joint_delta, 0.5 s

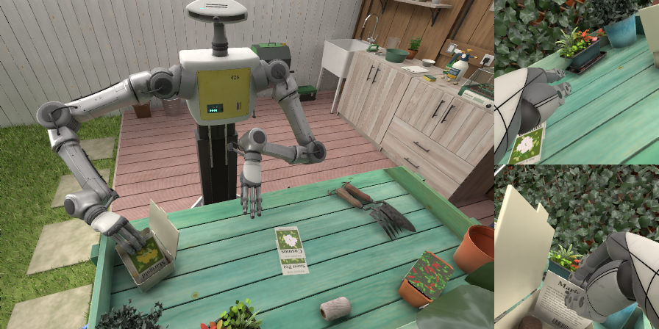R joints 9 80 -42 106 39 23 33, 589 -384 101, 49 51 -70, 60 39 70, 0, tips 18 44 133, 25 58 135, 6 57 135, -11 55 131. L joints 35 25 -66 132 -3 -91 79, 501 -32 99, 19 -26 -95, -96 14 -24, 38, tips 30 -105 101, 28 -152 109, 5 -165 111, -19 -156 106. Torso joints 803. Camera 1076 -227 781, -72 26 -64, 30 95 4

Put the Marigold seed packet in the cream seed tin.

R499500500499499501499502t500497500i500501500m500502500r500503500 L500500500500500500500499t500501501i500498496m500501501r500500500
